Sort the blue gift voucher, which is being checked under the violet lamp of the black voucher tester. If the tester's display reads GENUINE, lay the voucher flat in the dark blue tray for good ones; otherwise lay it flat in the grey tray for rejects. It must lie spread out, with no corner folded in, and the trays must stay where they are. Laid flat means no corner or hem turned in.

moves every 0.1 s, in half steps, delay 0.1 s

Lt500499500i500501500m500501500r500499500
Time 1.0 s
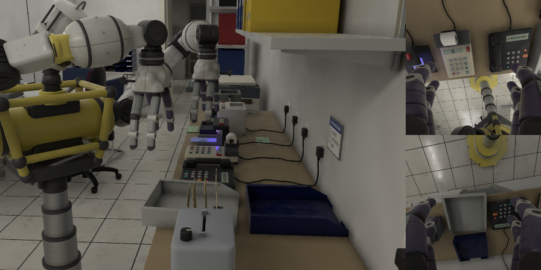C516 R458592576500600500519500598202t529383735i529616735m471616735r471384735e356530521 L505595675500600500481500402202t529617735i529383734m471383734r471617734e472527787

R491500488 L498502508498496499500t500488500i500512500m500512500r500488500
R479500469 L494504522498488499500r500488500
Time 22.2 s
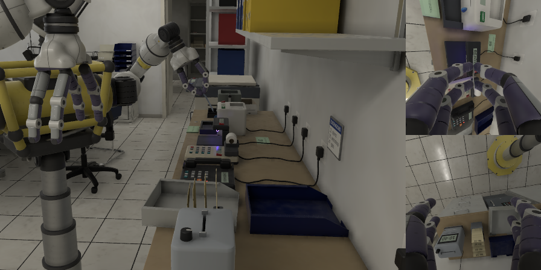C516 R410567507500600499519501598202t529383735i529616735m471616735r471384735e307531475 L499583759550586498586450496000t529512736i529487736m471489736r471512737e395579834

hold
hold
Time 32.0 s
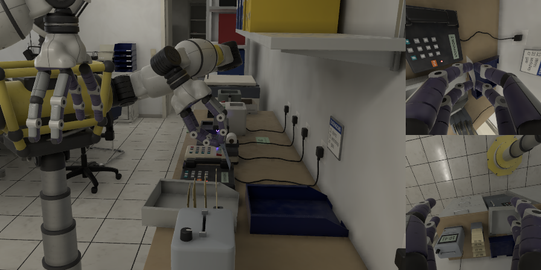C516 R410566507500600499519501598202t529383735i529616735m471616735r471384735e308530475 L515602595558581492580442486000t530512736i529487737m471489736r471512737e527534702

L479524397496494502500e469462403
L481536405e477490412
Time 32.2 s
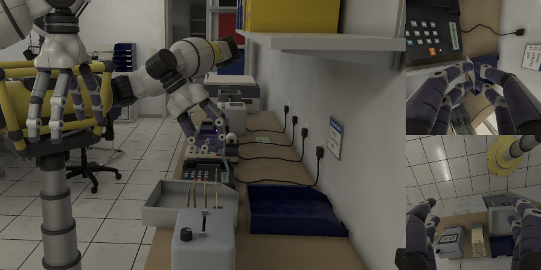C516 R410566507500600499519501598202t529383735i529616735m471616735r471384735e307530475 L513603584558581495580442489000t530512736i529487736m471489736r471512737e524528689

L482556413e487518420
L482568420495502501500
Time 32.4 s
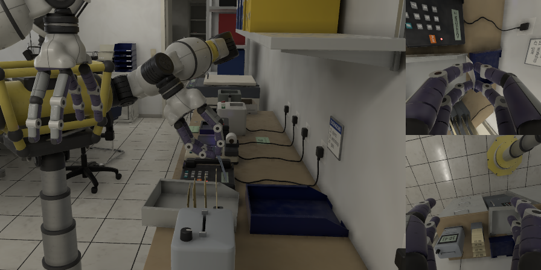C516 R410566507500600499519501598202t529383735i529616735m471616735r471384735e308530475 L510606573558581497581442491000t530512736i529487736m471489736r471512737e520526678

L477576433495502504500
L469584454497504505500
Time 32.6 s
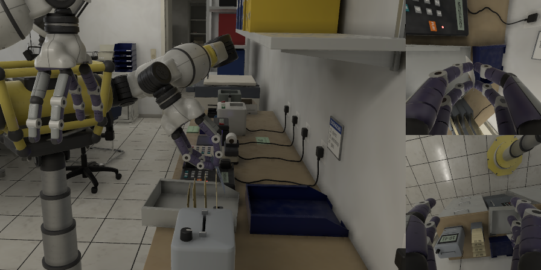C516 R410567507500600499519501598202t529383735i529616735m471616735r471384735e307530475 L509614565558582497581442492000t530512736i529487736m471489736r471512737e519528668

L462590478496504507500
L459586495496504507500e507538483
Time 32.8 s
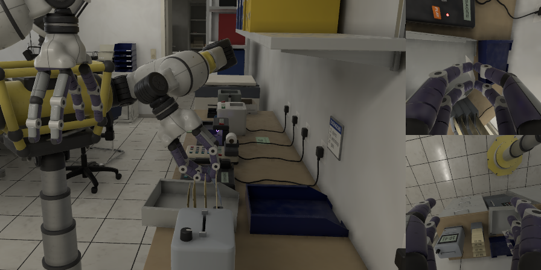C516 R410566507500600499519501598202t529383735i529616735m471616735r471384735e307530475 L505622559557582497582443492000t530512736i529487737m471489736r471512737e518533661

L459576503495504509500e508534491
L462562505497504510500e509532496
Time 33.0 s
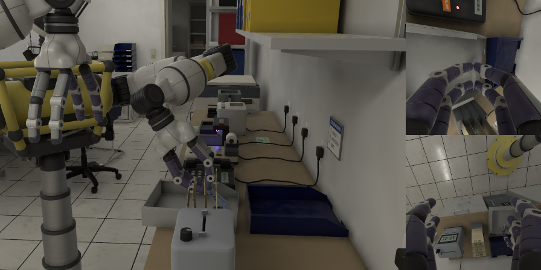C516 R410567507500600499519501598202t529383735i529616735m471616735r471384735e307530475 L501632558555583496583445492000t530512736i529487737m471489736r471512737e518537658

L471550506499502509500e508528498
L476542505501502510500
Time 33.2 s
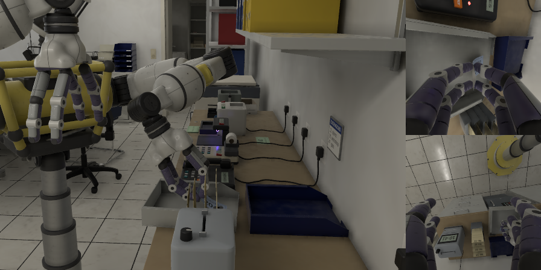C516 R410566507500600499519501598202t529383735i529616735m471616735r471384735e307530475 L497638558553584495584446492000t530512736i529487737m471489736r471512737e518540656

L483528502
L492514502500500504500
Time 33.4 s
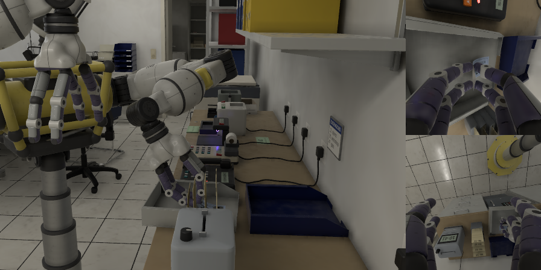C516 R410567507500600499519501598202t529383735i529616735m471616735r471384735e307531475 L494643559551586495585449491000t530512736i529487737m471489736r471512737e519543655

L497504501
L500500500
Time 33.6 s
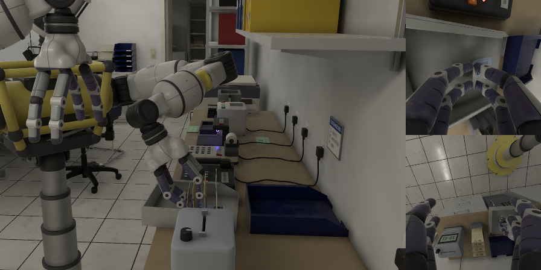C516 R410566507500600499519500598202t529383735i529616735m471616735r471384735e307531475 L493645559550586495586450491000t530512736i529487737m471489736r471512737e519544655

hold
hold
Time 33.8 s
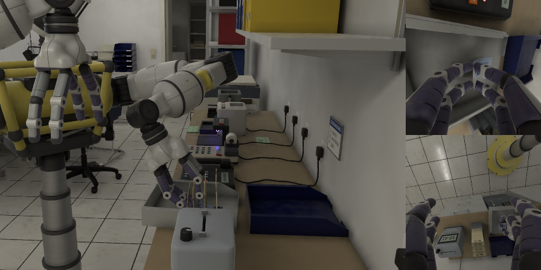C516 R410566507500600499519501598202t529383735i529616735m471616735r471384735e307531475 L493645559550587495586450491000t530512736i529487737m471489736r471512737e519544655

hold
hold
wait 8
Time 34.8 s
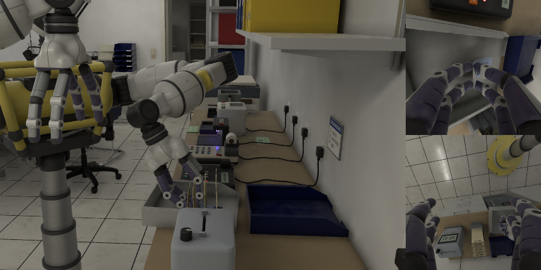C516 R410567507500600499519501598202t529383735i529616735m471616735r471384735e307531475 L493645559549587495586450491000t530512736i529487737m471489736r471512737e519544655

hold
hold
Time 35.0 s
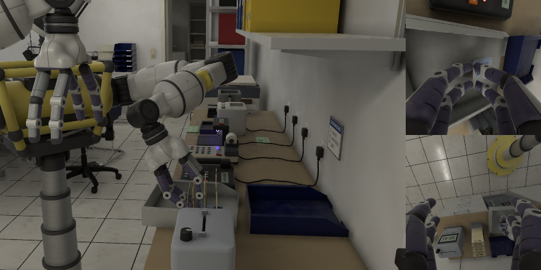C516 R410567507500600499519501598202t529383735i529616735m471616735r471384735e307531475 L493645559549587495586450491000t530512736i529487737m471489736r471512737e519544655

hold
hold
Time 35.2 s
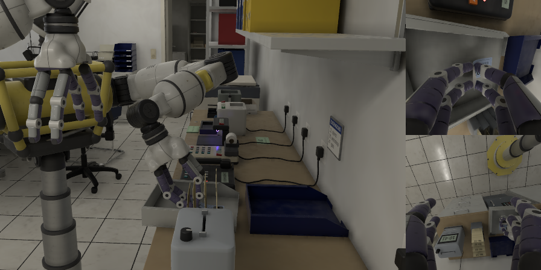C516 R410566507500600499519501598202t529383735i529616735m471616735r471384735e307531475 L493645559549587495586450491000t530512736i529487736m471489736r471512737e519544655

hold
hold
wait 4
